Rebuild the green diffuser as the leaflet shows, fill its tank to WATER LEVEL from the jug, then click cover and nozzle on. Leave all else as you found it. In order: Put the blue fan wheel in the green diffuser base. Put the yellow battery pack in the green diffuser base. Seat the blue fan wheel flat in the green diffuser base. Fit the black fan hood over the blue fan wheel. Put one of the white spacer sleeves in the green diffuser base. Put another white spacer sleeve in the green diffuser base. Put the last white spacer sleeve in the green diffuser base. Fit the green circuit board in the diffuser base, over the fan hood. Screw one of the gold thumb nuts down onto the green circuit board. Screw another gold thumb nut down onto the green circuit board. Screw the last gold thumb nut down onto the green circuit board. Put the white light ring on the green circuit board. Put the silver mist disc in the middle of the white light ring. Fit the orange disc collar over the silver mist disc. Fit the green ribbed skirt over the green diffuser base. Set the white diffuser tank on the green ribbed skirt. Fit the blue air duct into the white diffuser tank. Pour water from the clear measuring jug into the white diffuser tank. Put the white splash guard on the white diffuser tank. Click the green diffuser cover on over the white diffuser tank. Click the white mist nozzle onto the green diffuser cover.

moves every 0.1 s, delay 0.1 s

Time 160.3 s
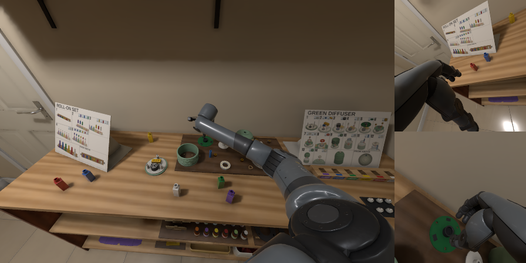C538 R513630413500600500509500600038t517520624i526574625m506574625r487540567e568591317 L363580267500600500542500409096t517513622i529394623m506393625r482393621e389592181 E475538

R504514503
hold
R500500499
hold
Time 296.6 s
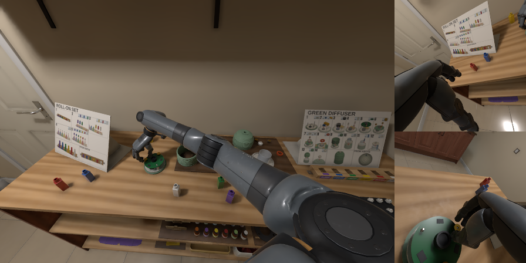C538 R431635366500600500415500447019t517529623i525565625m506564624r487540567e512576320 L363580267500600500542500409096t517513622i529394623m506393625r482393621e389592181 E475538

hold
hold
R500503500
R500506500
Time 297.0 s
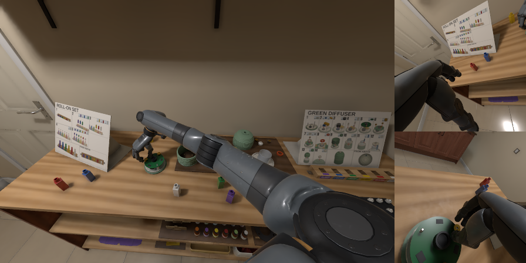C538 R431635366500600500415500447019t517529623i525565625m506564624r487540567e512576320 L363580267500600500542500409096t517513622i529394623m506393625r482393621e389592181 E475538

hold
R500501500500501500500
hold
hold
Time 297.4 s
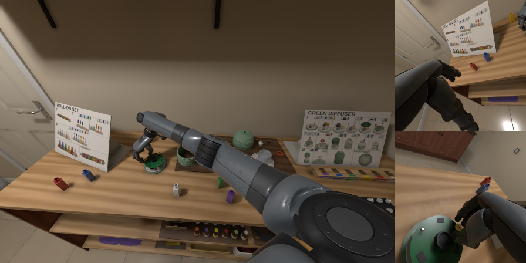C538 R431637366500600500415500448019t517529623i525565625m506564624r487540567e512576319 L363580267500600500542500409096t517513622i529394623m506393625r482393621e390592181 E475538

Rt500502500i500497500m500498500
Rt500504500i500495500m500495500
Ri499495500
Rt500504500i499494500m500495500
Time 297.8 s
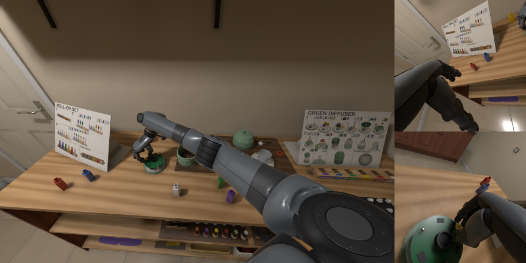C538 R431637366500600500415500448013t517532623i525561625m506561625r487540567e512576319 L363580267500600500542500409096t517513622i529394623m506393625r482393621e390592181 E475538

Rt500499500i499494500m500495500
Rt500502499i500498499m500499499
Rt501508498i500497498m500498498r500501498
Rt501514496i500495497m500496497r500500497
R501500500500502500500
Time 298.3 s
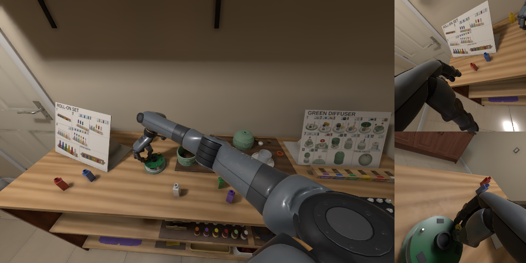C538 R431637366500600500415500448010t517533623i525559625m506559624r487540566e512576319 L363580267500600500542500409096t517513622i529394623m506393625r482393621e390592181 E475538

R500500500500512500500i499493498m500494498r500500497
R500501500500522500500r500500497
R500501500500527500500r500500497
R500502500500532500500t502511497r500500497
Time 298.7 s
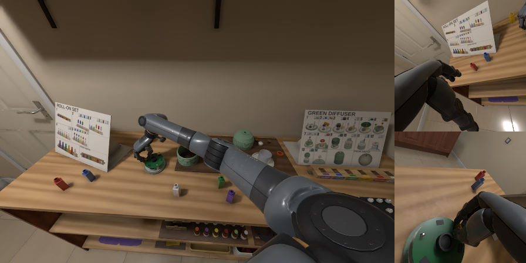C538 R431637366501600500407501463009t516534623i525559625m506559624r487540562e520582321 L363580267500600500542500409096t517513622i529394623m506393625r482393621e390592181 E475538

R500502500500540500500e531526495
R500502500500547500500r500501497
R499502500501550500500
R499502500501550500500
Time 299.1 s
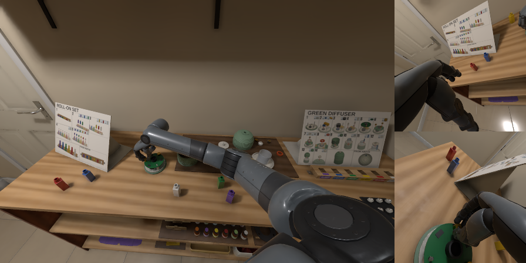C538 R431637366501600499405501531009t517534623i525559625m506559624r487541558e534595318 L363580268500600500542500409096t517513622i529394623m506393625r482393621e389593181 E475538

R499502501501551500500r500501499
R499502501501551499500
R499502502501551499500
R500502502501551499500e464493492
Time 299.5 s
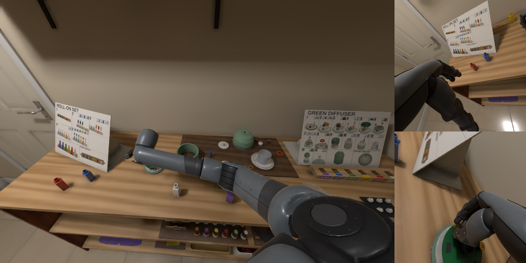C538 R430637366500600499445500584009t517534623i525559625m506559624r487542557e528600313 L363580268500600500542500409096t517513622i529394623m506393625r482393621e389593181 E475538

R500502502501551499500
R500502503501551499500
R500502502500549498500e448471484
R501502501500543498500e452463488
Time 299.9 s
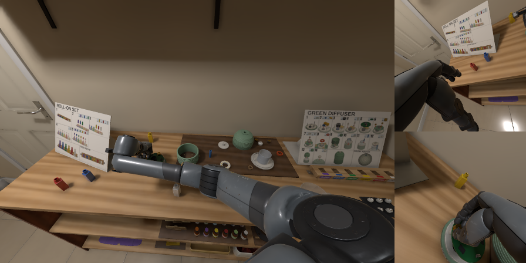C538 R430637367499600500519500598009t516533623i524558624m506558624r487542557e510596307 L363580268500600500542500409096t517513622i529394623m506393625r482393621e389592181 E475538

R501501501500526499500
hold
R502501501500501499500
hold
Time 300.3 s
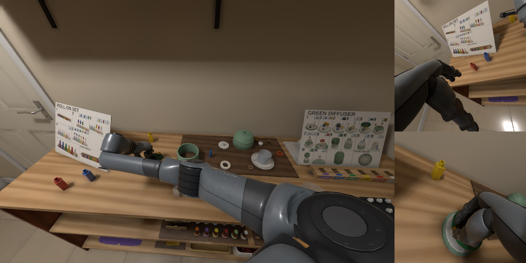C538 R430637367499600500556500583009t516533623i524558624m506558624r487542557e498585304 L363580268500600500542500409096t517513622i529394623m506393625r482393621e390592181 E475538

R501501501t502509498i500497499m500497499r500501499
Rt500503500i500499500m500499500r500501500
Rt500499500i500501500m500501500r500499500
Rt500499500i500501500m500502500r500499501
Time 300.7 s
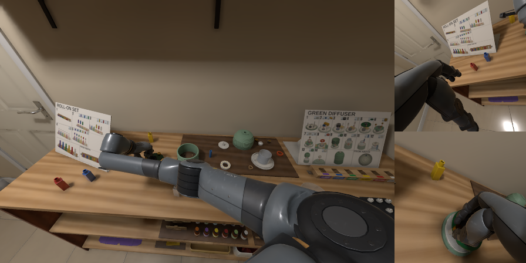C538 R430637367500600500556500583011t516531624i525559625m506559625r486543557e497585304 L363580268500600500542500409096t517513622i529394623m506393625r482393621e389592181 E475538

Rt500499500i500502500m500502500
Rt500498500i500503500m500503500
Rt500498499i500503500m500503500
Rt500498499
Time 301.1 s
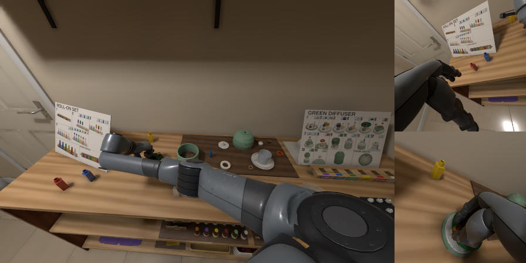C538 R431637367500600500556500583016t516529624i525561625m506562624r487542558e497585304 L363580267500600500542500409096t517513622i529394623m506393625r482393621e390592181 E475538

hold
Rt501500500i500502500m500501500r500499502
Rm500501500r500499505
Ri500502500m500501500r500499505
R500498500500497500500m500501500r500499506e508500507
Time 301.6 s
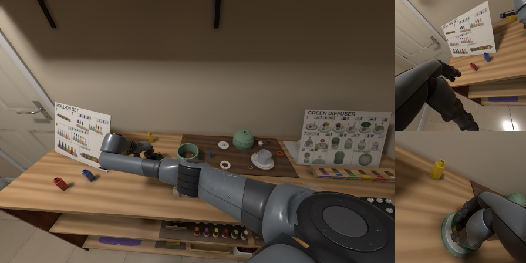C538 R431637367500600500556500583019t517528623i525564625m506564625r487541561e497585304 L363580267500600500542500409096t517513622i529394623m506393625r482393621e389592181 E475538

R500498500500483500500t500501500e527509519
R501498499500470500500r500500503
R502498498499462500500
R502498498499455501500r500500501
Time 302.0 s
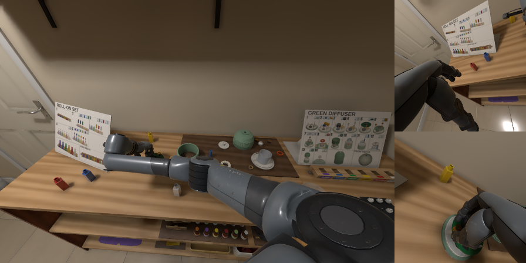C538 R430636366501600500528500596019t517529623i525565625m506564625r487540566e512591312 L363580267500600500542500409096t517513622i529394623m506393625r482393621e390592181 E475538

R501498499499451501500
R501498499499450501500
R501499500499449501500
R501500500499449501500
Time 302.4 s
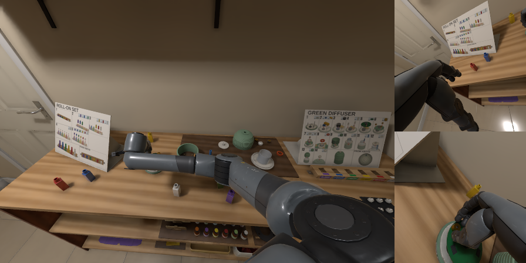C538 R431635366501600500464500593019t517529623i525565625m506564625r487540566e527593317 L363580267500600500542500409096t517513622i529394623m506393625r482393621e389592181 E475538

R501499501499450501500
R500498501499451501500
R500498501499454501500
R500498502499455501500
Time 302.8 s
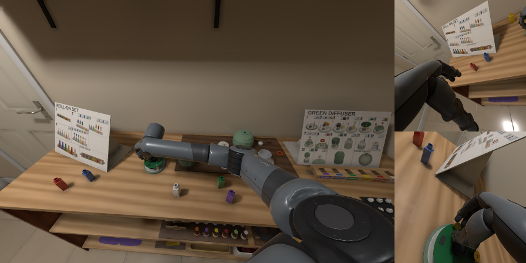C538 R431636366501600500410501543019t517529623i525565625m506564625r487540566e537588322 L363580267500600500542500409096t517513622i529394623m506393625r482393621e389592181 E475538

R500498503499456501500
R500499501499462501500
R500500501499470501500t499498501
R500500501499474501500
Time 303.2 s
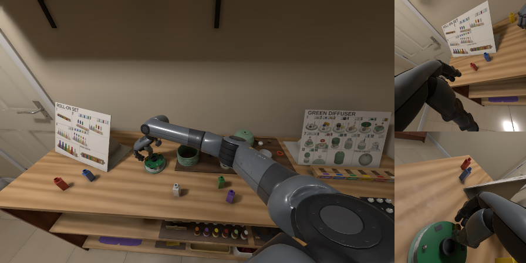C538 R432636366501600501403501475018t517531623i525565625m506564625r487540566e525579324 L363580267500600500542500409096t517513622i529394623m506393625r482393621e389592181 E475538

R500500500499475500500t500497501
R500502499500483500500
R499503498t500499500
R500502500500499500500
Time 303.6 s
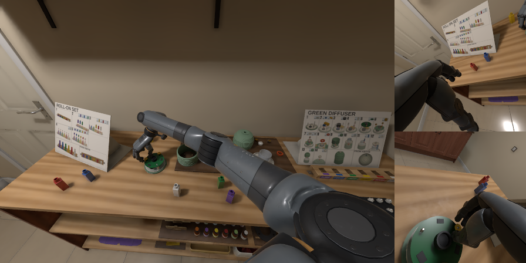C538 R432637366500600500415500448020t517528624i525565625m506564625r487540566e512574320 L363580267500600500542500409096t517513622i529394623m506393625r482393621e390592181 E475538

Rt500501500
hold
hold
hold
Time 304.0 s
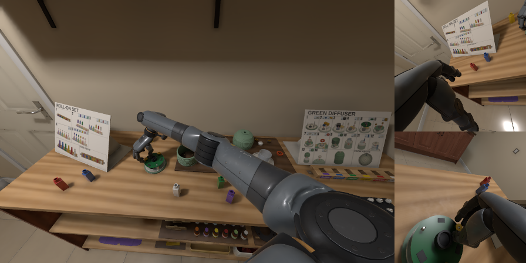C538 R431637366500600500415500447019t517529624i525565625m506564625r487540566e511573320 L363580267500600500542500409096t517513622i529394623m506393625r482393621e389592181 E475538

hold
Rt500506500i500496500m500496500
Ri500495500m500495500
Rt500506500i500495500m500495500
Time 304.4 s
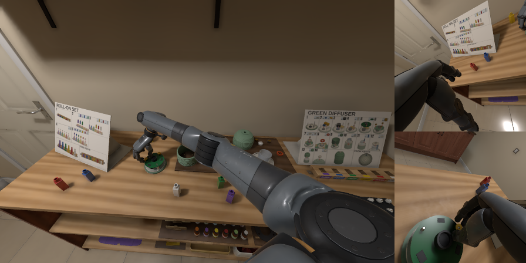C538 R431637366500600500415500447013t517532624i525562625m506562625r487540566e511573320 L363580267500600500542500409096t517513622i529394623m506393625r482393621e389592181 E475538

Rt500500499i500495500m500495500
Rm500500499
Rt501510497i500497499m500497498
Rt502519495i500495498m500494497r500500497
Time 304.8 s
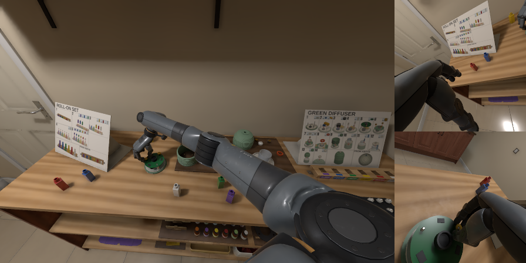C538 R431637366500600500415500447012t517531624i525559625m506560624r487540566e511573320 L363580267500600500542500409096t517513622i529394623m506393625r482393621e389592181 E475538

Rt502520494i500494497m500493497
R500500500t501516496r500500497
R499502499r500500497
R499502500500504500500r500500497
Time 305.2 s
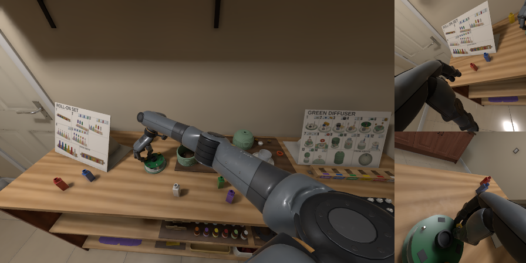C538 R431637366500600500415500447009t517534624i525559624m506560624r487540563e510573320 L363580267500600500542500409096t517513622i529394623m506393625r482393621e389592181 E475538

R499503500500513499500t501517494i499493498m500493497r500500497
R500504500500520499500t502519493i499492498m500492497r500500497e538516510
R500505500500523500500t503521492i499491497e537514508
R500506500500525500500r500501498
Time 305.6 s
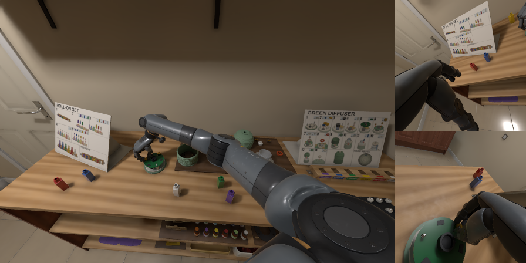C538 R431637366501600500404501471008t516535624i525559625m506560624r487540559e523579324 L363580268500600500542500409096t517513622i529394623m506393625r482393621e389593181 E475538

R499508499500532500500m500491496e531521500
R499509499500540500500r500501499e526533491
R499508500500545500500e517534486
R499508501500547500500i499493497r500501499e507527486
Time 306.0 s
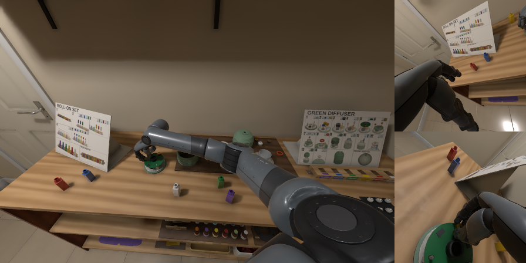C538 R430638366500600501404500528008t515534624i524558624m506560624r487541558e534590321 L363580268500600500542500409096t517513622i529394623m506393625r482393621e389593182 E475538

R499508501500548499500
R499508501500550499500
R499507502500543500500
R500507502500523500500
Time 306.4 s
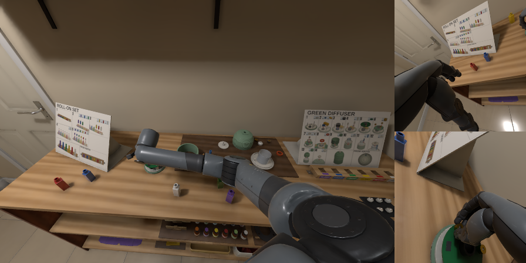C538 R430637367500600500444500583008t513535623i524557623m506560624r487542557e530597316 L363580268500600500542500409096t517513622i529394623m506393625r482393621e389593182 E475538

Rt508521493m500490496r500501499
R501507501
hold
R501507501500507500500
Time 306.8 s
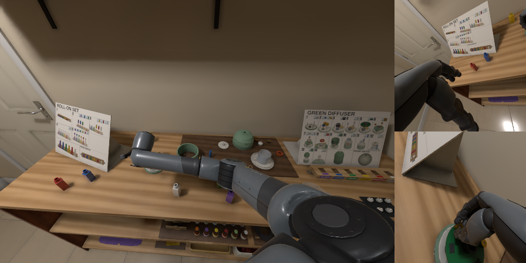C538 R430637367500600500449500586008t514535623i524557623m506560624r486543556e528597315 L363580268500600500542500409096t517513622i529394623m506393625r482393621e389592182 E475538

R500507502500521499500
R500507502500531499500
R501507502500535499500t509521493
R501507502500529500500
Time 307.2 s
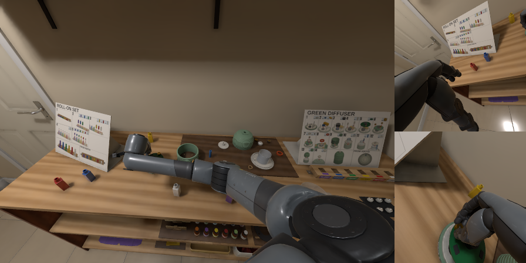C538 R430637367500600500485500599008t513535623i524558623m506561624r486543556e519598312 L363580268500600500542500409096t517513622i529394623m506393625r482393621e389593182 E475538

R501507502500515500500
R502507502500505499500
hold
hold
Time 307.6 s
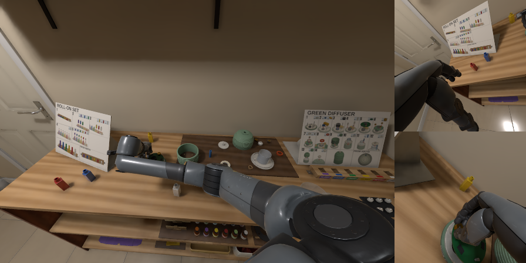C538 R430637367500600500498500600008t514535623i524558623m506561624r486543556e516597310 L363580268500600500542500409096t517513622i529394623m506393625r482393621e389592182 E475538

R501507502500518500500t510521492
R502507503500535500500
R502507503500541499500e457475486
R502507502500539498500e457465487
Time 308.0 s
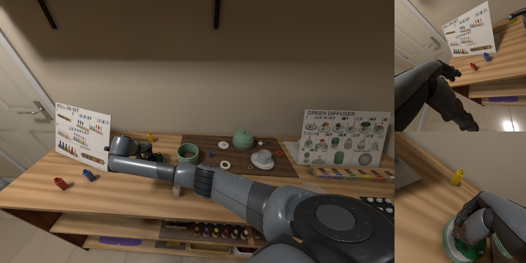C538 R430638367499600500537500593003t521538623i524554622m506561624r486543556e504591306 L363580268500600500542500409096t517513622i529394623m506393625r482393621e390593181 E475538

R504505501500525499500t501517494i500498500e472476491
R505504499t496513495i500499500 L502499501
Ri500497499
hold
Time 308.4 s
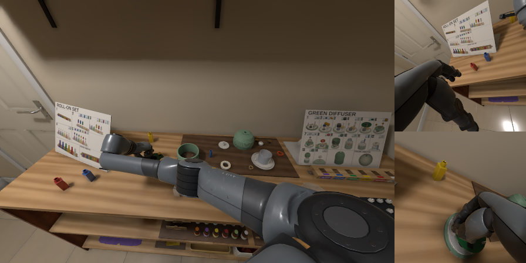C538 R430638368500600501556499583000t524542622i524554623m506559623r486543556e497584304 L363580268500600500542500409096t517513622i529394623m506393625r482393621e389592181 E475538

L500500500
hold
R502504499t497513495m500492497 L500500500
R502503499t496507497i500500499m500495498r500499503
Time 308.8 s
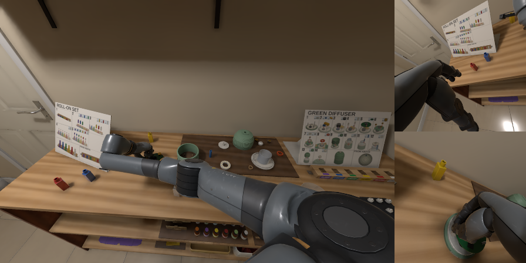C538 R430638368500600501556499583000t523541622i524554623m506559623r486543556e497584304 L363580268500600500542500409096t517513622i529394623m506393625r482393621e390592181 E475538

Rt494496500i501506501m500501500r500497506
R502502499t494489501i501510502m500505501r500499507e503498504
Rt494488502r500499508e504497506
R503501500t494488502i501508502m500504502
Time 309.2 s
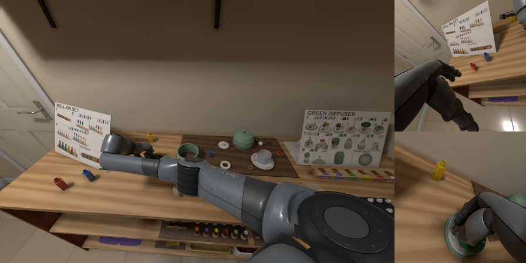C538 R430638367500600501556499583012t519533623i525560624m506563624r487541564e498584305 L363580267500600500542500409096t517513622i529394623m506393625r482393621e390593181 E475538

R503500500t496492501i501507502m500503502
R501493501t499498500i501506501m500503501e504496507
R502484502t501502500e506494510
R507471502i500499500m500500499e512495515
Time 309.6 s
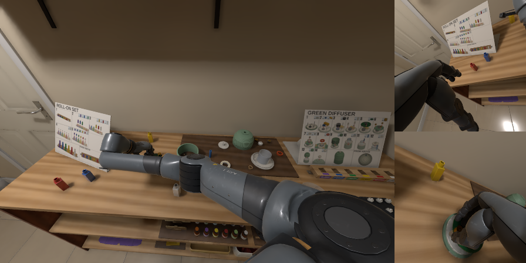C538 R431634367500600500556500583023t516527624i525567625m506566625r487541567e500582307 L363580267500600500542500409096t517513622i529394623m506393625r482393621e390592181 E475538

R514463503m500498500
R527464507500499500500i500497500m500498500e532499524
R540471511m500499500e543500528
R548481513500499499500e549504524
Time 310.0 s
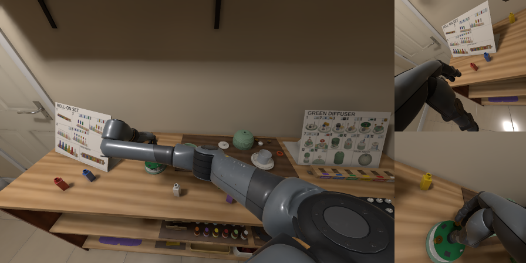C538 R442620370500600501555499583019t517529624i525565625m506565625r487541567e514582318 L363580268500600500542500409096t517513622i529394623m506393625r482393621e390593181 E475538

R551488514500498499500e548507517
R552493514e549508512
R553497514500499499500e548507508
R552499514500499499500e547506504
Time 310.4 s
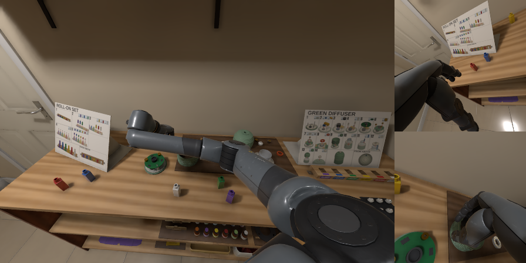C538 R461616375500600502554499584019t517529624i525564625m506565625r487541567e530584323 L363580267500600500542500409096t517513622i529394623m506393625r482393621e389592181 E475538

R553500514500499499500e547504501
R553500514501499499500e546502499
R552500514501499499500e545500496
R551500514500498499500e543498494
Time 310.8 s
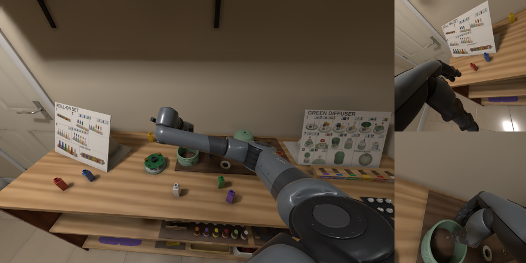C538 R488616383501600503552497585019t517529624i525564625m506565625r487541567e556586323 L363580267500600500542500409096t517513622i529394623m506393625r482393621e389592181 E475538

R551500513e543495491
R552500513500499499500
R552500514501499499500
R552500514501499500500
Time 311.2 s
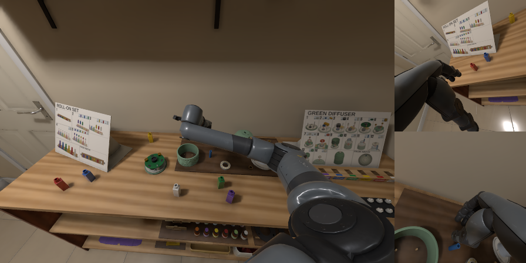C538 R510616389502600504550496587019t517529624i525564625m506565625r487541567e574584318 L363580267500600500542500409096t517513622i529394623m506393625r482393621e389593181 E475538

R552499514501499500500
R552499513e535486484
R551499514500499499500e531488483
R551499514501498499500e527491482
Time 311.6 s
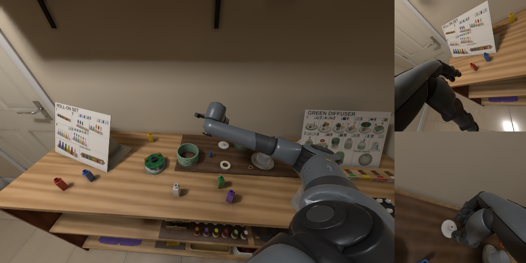C538 R531616394503600504549495587019t517529624i525564625m506565625r487541567e586580313 L363580267500600500542500409096t517513622i529394623m506393625r482393621e389592181 E475538

R551500514e525487483
R553500514501499500500e524484483
R552499514501499500500
R552500513501499500500
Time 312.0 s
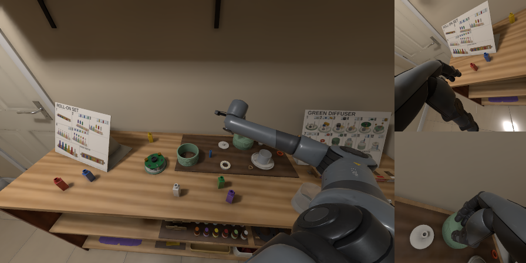C538 R557616401503600506546494588019t517529624i525564625m506565625r487541567e600573303 L363580267500600500542500409096t517513622i529394623m506393625r482393621e389592181 E475538

R551500513501499499500
R552502514501499499500
R551506514501499500500
R549513513501499500500
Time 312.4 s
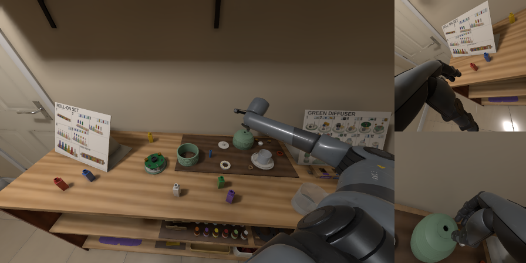C538 R580617408503600506544493589019t517529624i525564625m506565625r487541567e605569298 L363580267500600500542500409096t517513622i529394623m506393625r482393621e389592181 E475538

R547519512501499499500e503500496
R540529510501499499500
R530535508
R517535505501499500500
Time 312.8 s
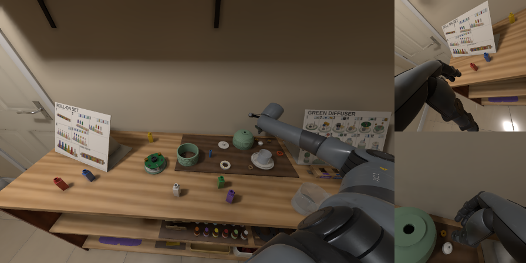C538 R596627412504600507543492590019t517529624i525564625m506565625r487541567e605570297 L363580267500600500542500409096t517513622i529394623m506393625r482393621e389592181 E475538

R507529502
R501517500
hold
hold
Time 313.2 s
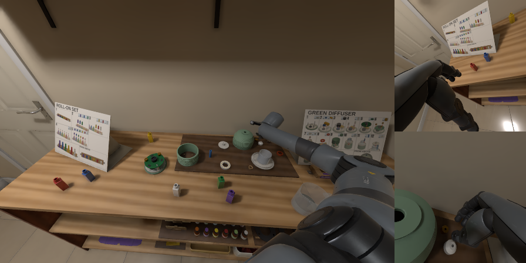C538 R599637413503600508542491590019t517529624i525564625m506565625r487541567e603576298 L363580267500600500542500409096t517513622i529394623m506393625r482393621e389592181 E475538

hold
R498505501t500498500i500502500m500502500
R495510502t500495500i500505500m500504500
R493516503m500504500
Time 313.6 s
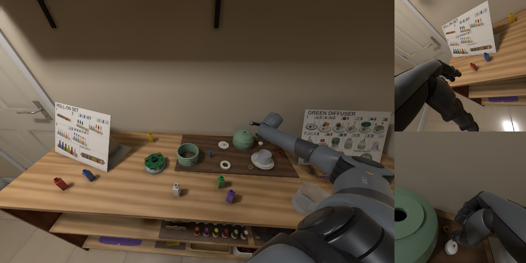C538 R598639413504600508542491590023t517527624i525566625m506566625r487541567e602578298 L363580267500600500542500409096t517513622i529394623m506393625r482393621e389592181 E475538

R492520504
R495519503
R499515500
R500507500
